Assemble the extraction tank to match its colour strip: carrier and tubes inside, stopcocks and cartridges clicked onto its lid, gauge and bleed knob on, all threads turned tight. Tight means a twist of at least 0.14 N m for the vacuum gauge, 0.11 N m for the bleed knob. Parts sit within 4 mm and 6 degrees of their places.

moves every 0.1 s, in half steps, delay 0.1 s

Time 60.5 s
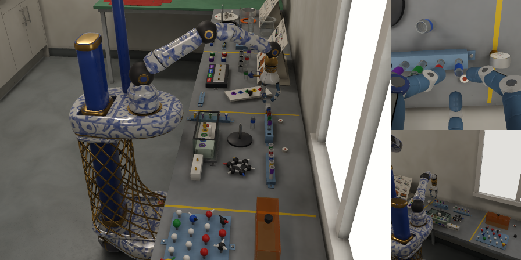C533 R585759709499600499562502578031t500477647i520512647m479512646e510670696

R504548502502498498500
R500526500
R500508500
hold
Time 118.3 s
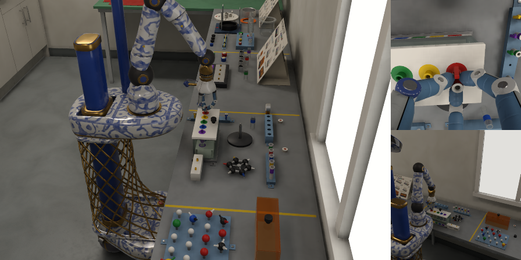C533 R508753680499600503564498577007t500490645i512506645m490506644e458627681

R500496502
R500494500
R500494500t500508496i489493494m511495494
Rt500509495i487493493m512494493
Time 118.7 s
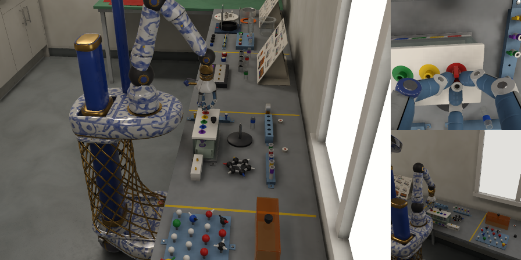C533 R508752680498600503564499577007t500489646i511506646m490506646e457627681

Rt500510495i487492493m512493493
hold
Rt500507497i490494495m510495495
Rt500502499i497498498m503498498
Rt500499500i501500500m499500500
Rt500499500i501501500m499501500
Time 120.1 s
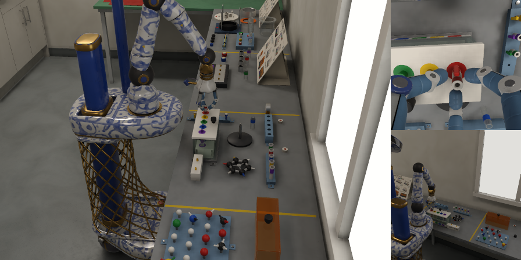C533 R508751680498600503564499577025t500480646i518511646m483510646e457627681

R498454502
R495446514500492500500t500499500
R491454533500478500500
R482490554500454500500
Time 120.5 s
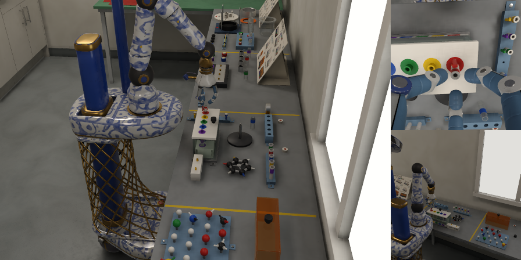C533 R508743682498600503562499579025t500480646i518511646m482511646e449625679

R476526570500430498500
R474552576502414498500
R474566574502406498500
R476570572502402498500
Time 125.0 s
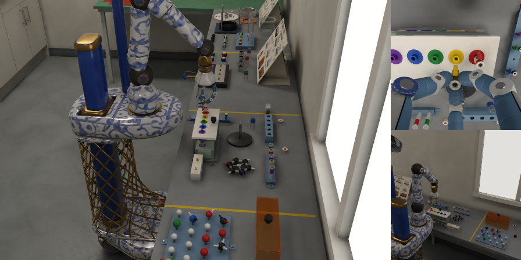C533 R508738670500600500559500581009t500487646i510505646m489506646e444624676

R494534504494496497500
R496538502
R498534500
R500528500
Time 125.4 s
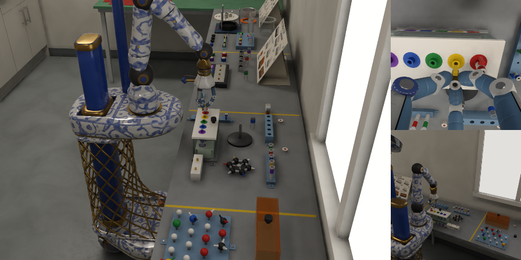C533 R507744671501600497558501582009t500487646i510505646m489506646e448625677

R500518500
R500512500
R500508500
R500508500
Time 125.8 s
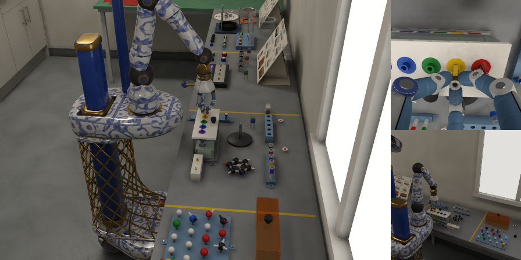C533 R507748671501600497558501582009t500487646i510505646m489506646e452625678

R498506500
R498504500
Rt500507497i492494495m508494495
hold
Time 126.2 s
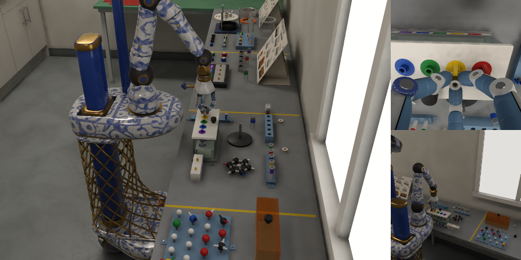C533 R507750671501600498558501582009t500487646i510505646m489506646e453626679

hold
R500504500
R500508500
R502512500
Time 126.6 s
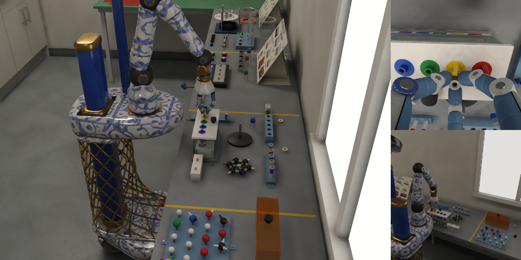C533 R507750671501600498558501582009t500486646i510505646m489505646e454626679

R500514500
R498514500t500509496m509494495
R498518500t500510495i491494495m510494494
R498520500i488494493m513494493
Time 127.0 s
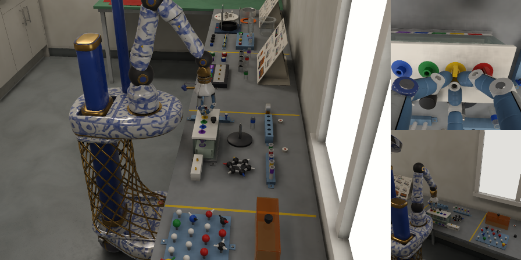C533 R507752671502600497558501582008t500487646i510505645m489505645e456626679

R498522500t500509496
Ri489494494
Ri488494494
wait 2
R498510500
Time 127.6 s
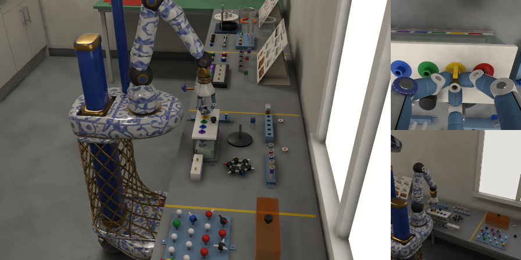C533 R507752671502600497558501582007t500487645i509505644m490505644e456626679

R498500500
R498496500
R498494500
R498494500t500507497i491494495m510492494
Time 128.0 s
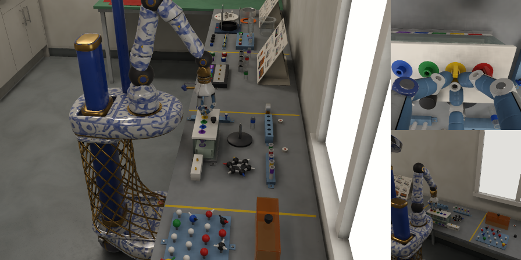C533 R507752671502600497558501582008t500487646i509506645m490507646e455626679

Rt500509496i489493494m511491493
R500496500i488493493m512491492
hold
hold
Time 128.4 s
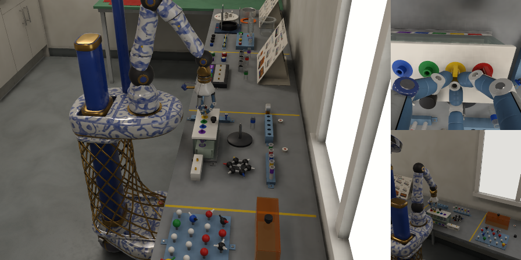C533 R507751671501600498558501582008t500487646i509505645m490506646e455626679

hold
Rt500506497i493496496m507495496
Rt500501499i499499499m501499499
Rt500499500i501500500m499500500
Rt500499500i501501500m499501500
Rt500498500i501501500m499501500
Rt500497500i502501500m498501500
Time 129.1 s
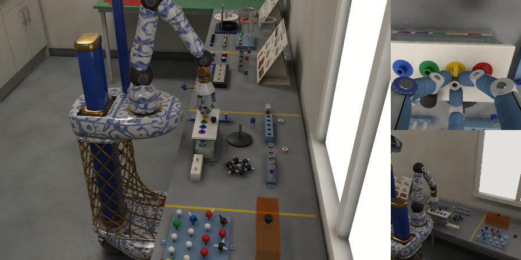C533 R507751671501600498558501582012t500485646i511506646m488508646e455626679

Rt500495500i506503500m496502500
Rm496502500
Rt500497500m496502500
Ri503502500
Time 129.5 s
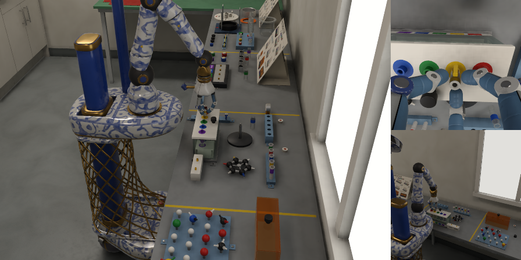C533 R507751671502600498558501582021t500481646i515509646m484509646e454626679

R500492500i502501500
R500470500
R500450506500496498500i501500501
R502444522500490500500
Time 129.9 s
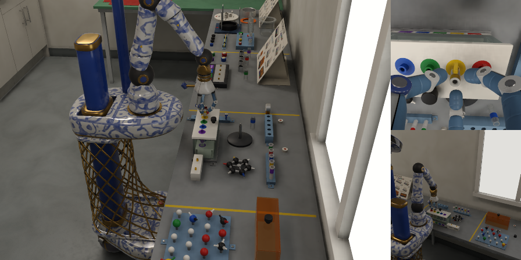C533 R507748671502600497558501582026t500479646i518510646m482511646e451625678

R508458544500474502500
R514494571500450502500
R517530589500428502500
R518554595500412504500
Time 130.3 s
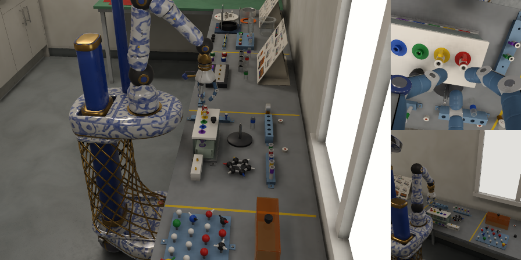C533 R509740680502600498539501592026t500479646i519510647m482511646e446625678

R516568595502404504500
R516574593502402502500e579526556
R513578587504404502500e581534556
R513586581504406502500e584544551
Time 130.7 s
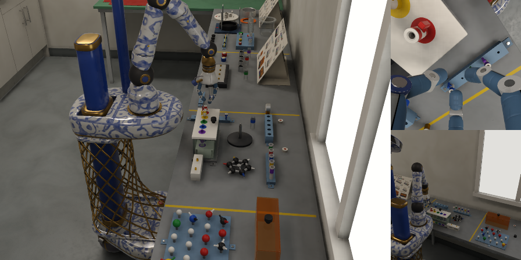C533 R513754701501600498470502595026t500479646i519510647m482511646e463629688

R512592567504418502500
R508590544502448500500
R504580524502472498500
R501562510
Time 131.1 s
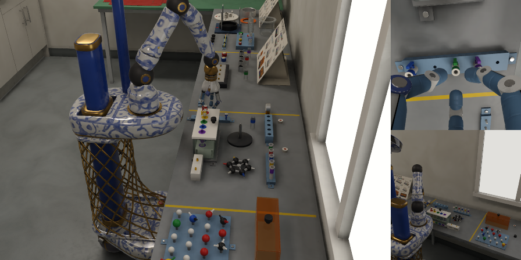C533 R515774716500600499423500563026t500479646i519510647m482511646e481640699

R500542500502498500500
R500520498
hold
hold
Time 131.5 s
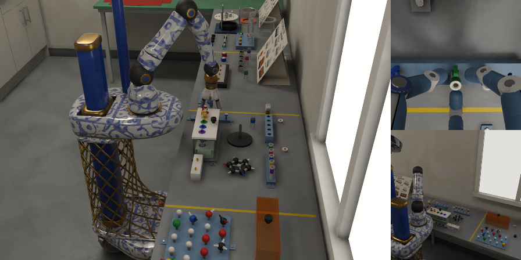C533 R515783717500600500420500559026t500479646i519510647m482511646e488646702

Rt500501500i498499500m501499500
Rt500504500i495498500m504498500
Ri495498500
Rt500504500i495497499m504498500
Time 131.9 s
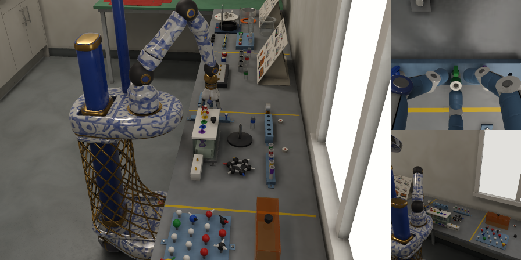C533 R515783717500600500420500560021t500482646i516509647m484509646e488646702

Rt500504500i495497499m504498500
Rt500504500i496497500m504497500
Rt500504500i496498500m504497500
Rt500502500i501500500m500499500
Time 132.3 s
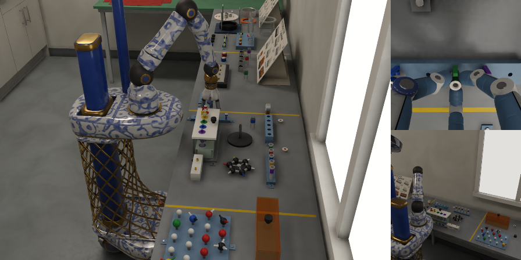C533 R515783717500600500420500560012t500486646i511506647m488507647e488646702

Rt500503498i495497497m505497497
Rt500507496i490494494m510494494
R500498500t500510495i486492492m514492492
R500480498
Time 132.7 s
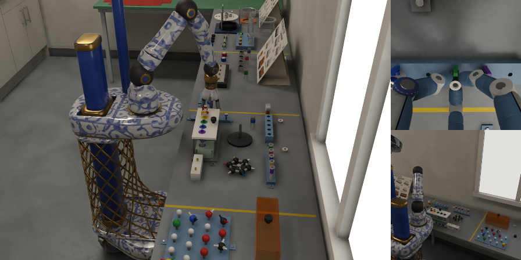C533 R515783717500600500420500560009t500487646i510506646m489506646e488646702

R500456496500502500500i488493493
R497426482500514500500m512493493
R495402466500532500500t500510495
R491396443500554500500
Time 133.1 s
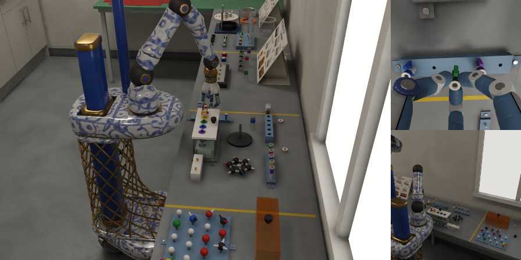C533 R515771714500600500425500566008t500487646i509506646m489506646e481639698

R490400425500574500500
R487408415500584502500
R486414405498588502500
R486418401498588502500
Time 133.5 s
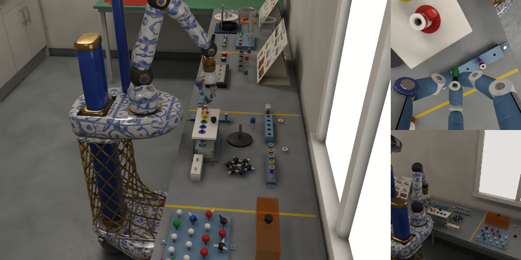C533 R512749698501600501471499596008t500487646i509506646m489506646e461628686

R486424399498586502500i490492493
R485432395498584502500
R487440391498582502500
R486470403498564502500
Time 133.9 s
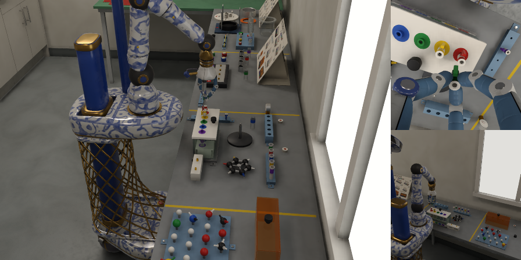C533 R508732672500600501542499591008t500487646i509505646m489506646e441624676

R489506421498542502500
R494530448498522502500
R498540476498508500500
R499530492
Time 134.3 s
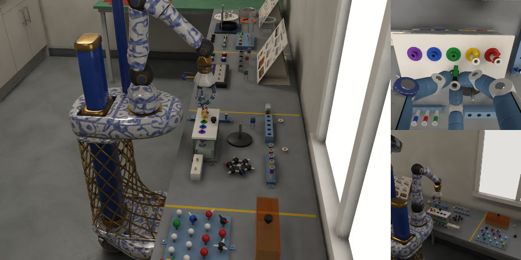C533 R507735660500600501559499581008t500487646i509505646m489506646e442624675

R500510500498502500500
Rt500507497i493494496m508495496
R500500500i494494496m507495496
hold
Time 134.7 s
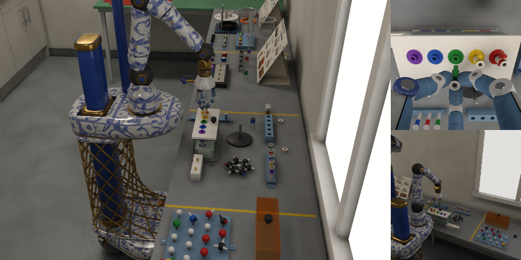C533 R507738660500600500560500580008t500487646i510505646m489506646e445625675

R498506502498494502500
R496516502496488504500
R496520502496490504500
R498520500
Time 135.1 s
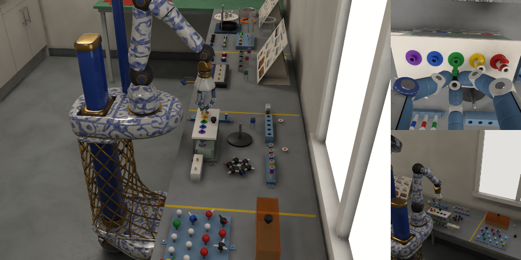C533 R506740660498600498555502583009t500487646i510505646m489506646e447625676

R500526500
R500532500
R500528500
R500520500
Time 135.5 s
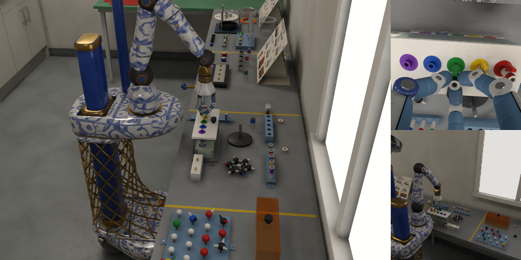C533 R506747660497600498555503584009t500487646i510505646m489506646e452625676

R498512500
R500508500
R500508500
R500508500
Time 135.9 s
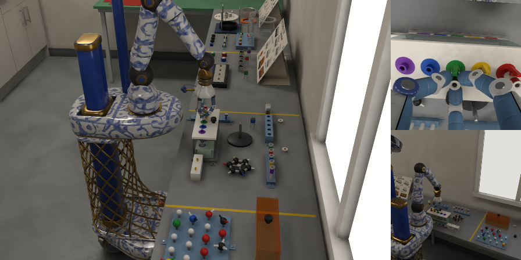C533 R506749661497600498555503584009t500487646i510505646m489506646e455626677

hold
hold
R500504500500502500500
R500510500500504500500
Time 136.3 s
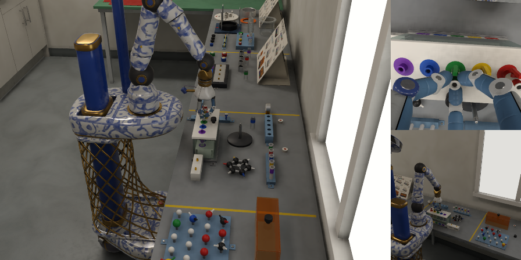C533 R506751661497600498555503583009t500487646i510505646m489506646e457626677

R500514500500504500500
R498514500
R498516500t500509495i492495496m508495496
R498520500t500510495i491494495m509494495
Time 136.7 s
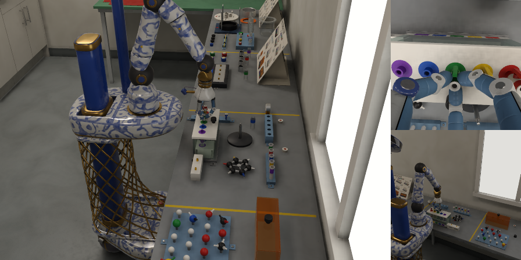C533 R506752660498600498557503582008t500487646i510505645m490506645e458627677

R498522500i488494493m512493494
R498524500
R498524500
Rm511494495
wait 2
R498512500500500502500
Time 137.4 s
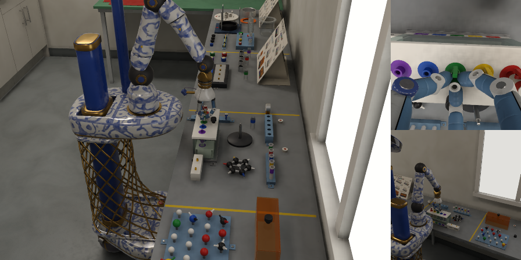C533 R506752660498600498557503582008t500487645i510505644m490506644e459627677

R496500500
R498496500
R500494500
R500494500m512492493
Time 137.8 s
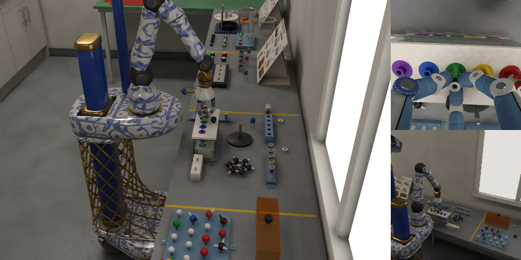C533 R506752660498600498557503582008t500487646i509506645m490506645e457627677

hold
hold
hold
Rt500505498i494496497m506495497
Rt500501500i499500500m500499500
